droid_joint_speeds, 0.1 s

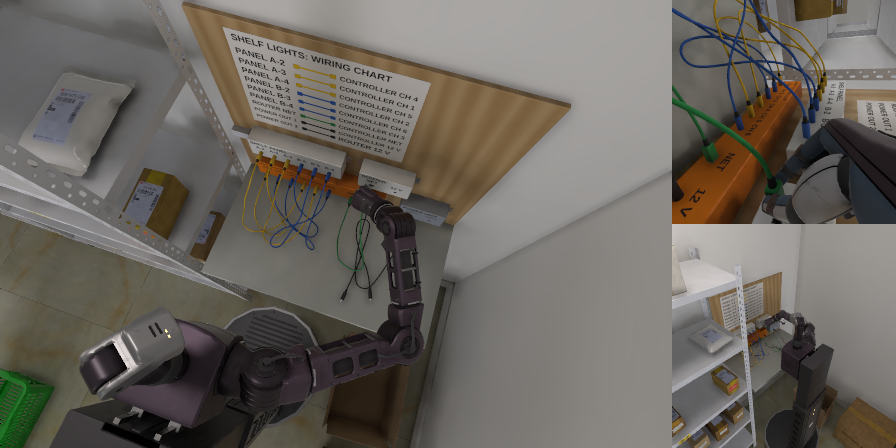R joints 53 57 -37 95 92 -60 -81, 575 -237 1069, 68 0 -73, 0 100 0, 3, tips 13 28 105, 13 51 106, 6 37 55, -9 35 48, -18 35 44. Torso joints 705. Base. Camera 170 -274 1977, 31 10 -94, 31 -95 1

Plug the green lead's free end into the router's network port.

[0.00, 0.00, 0.00, 0.00, 0.00, 0.00, 0.00, 1.00, 0.000, 0.000, 0.000, 0.000, 0.000, 0.000, 0.000, 0.000, 0.000, 0.000, 0.000, 0.000, 0.000, 0.000, 0.000, 0.000, 0.000, 0.000, 0.00]
